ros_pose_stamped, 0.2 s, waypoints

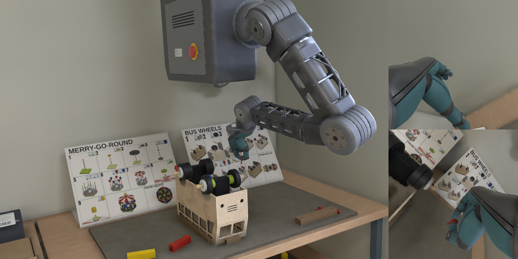R 133 53 211, 22 -1 -97, 5 100 1, 1, tips 18 34 106, 19 57 108, 7 44 66, -10 42 58. L 496 190 552, 0 0 -100, -100 0 0, 96, tips 15 12 123, 21 -106 124, 4 -106 125, -13 -107 122. Base. Camera -603 -1075 589, 43 88 -19, 89 -45 -6
right_pose: {position: {x: 0.1327, y: 0.0530, z: 0.2106}, orientation: {x: 0.027, y: 0.993, z: 0.000, w: 0.113}}
right_gripper: {position: 0.0011}
right_thumb: {thumb_x: 0.0177, thumb_y: 0.0343, thumb_z: 0.1064}
right_index: {index_x: 0.0185, index_y: 0.0567, index_z: 0.1078}
right_middle: {middle_x: 0.0068, middle_y: 0.0442, middle_z: 0.0657}
right_ring: {ring_x: -0.0098, ring_y: 0.0424, ring_z: 0.0582}
left_pose: {position: {x: 0.4956, y: 0.1898, z: 0.5524}, orientation: {x: -0.707, y: 0.707, z: 0.000, w: 0.000}}
left_gripper: {position: 0.0960}
left_thumb: {thumb_x: 0.0151, thumb_y: 0.0120, thumb_z: 0.1231}
left_index: {index_x: 0.0211, index_y: -0.1057, index_z: 0.1242}
left_middle: {middle_x: 0.0040, middle_y: -0.1062, middle_z: 0.1253}
left_ring: {ring_x: -0.0125, ring_y: -0.1069, ring_z: 0.1215}
base: {forward: 0.0000, left: 0.0000, turn_left: 0.000}

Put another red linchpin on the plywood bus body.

right_pose: {position: {x: 0.0903, y: 0.0885, z: 0.2266}, orientation: {x: 0.006, y: 0.994, z: 0.003, w: 0.108}}
right_gripper: {position: 0.0000}
right_thumb: {thumb_x: 0.0179, thumb_y: 0.0375, thumb_z: 0.1057}
right_index: {index_x: 0.0188, index_y: 0.0532, index_z: 0.1059}
right_middle: {middle_x: 0.0068, middle_y: 0.0442, middle_z: 0.0658}
right_ring: {ring_x: -0.0098, ring_y: 0.0425, ring_z: 0.0583}
left_pose: {position: {x: 0.4955, y: 0.1896, z: 0.5520}, orientation: {x: -0.707, y: 0.707, z: 0.000, w: 0.000}}
base: {forward: -0.0002, left: 0.0000, turn_left: 0.000}
